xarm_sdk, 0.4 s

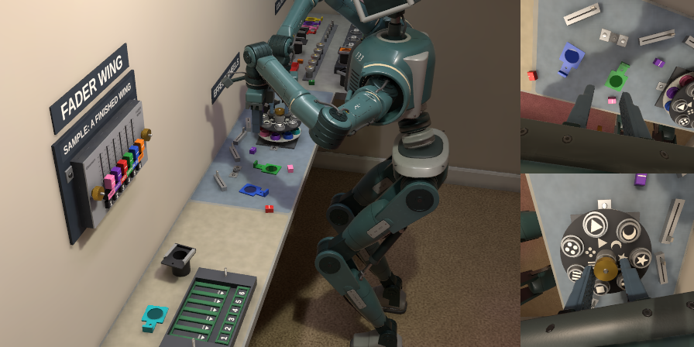R 354 116 962, 0 0 -100, 98 19 0, 35. L 366 350 1024, 1 0 -100, 5 -100 0, 36. Base. Camera -32 1954 1885, 20 -83 -53, -97 -24 0
right.set_servo_cartesian([354.4, 116.5, 962.0, -179.9, 0.2, 100.7])
right.set_gripper_position(274)
left.set_servo_cartesian([366.1, 350.5, 1024.0, 179.9, -0.3, 3.0])
left.set_gripper_position(277)
base.move(0.0, 0.0, 0.0)

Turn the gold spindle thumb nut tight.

right.set_servo_cartesian([353.6, 116.3, 961.5, -179.9, 0.1, 148.8])
left.set_servo_cartesian([366.3, 350.3, 1023.9, 179.9, -0.3, 3.0])
